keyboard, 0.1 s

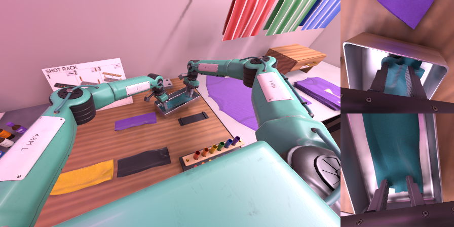R 139 572 654, -8 97 -22, -57 14 81, 32. L -40 568 530, 21 98 -1, -58 13 81, 32. Base. Camera 1417, 0 77 64, 100 0 0

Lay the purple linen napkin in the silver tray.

R> d1 s1 L> s1
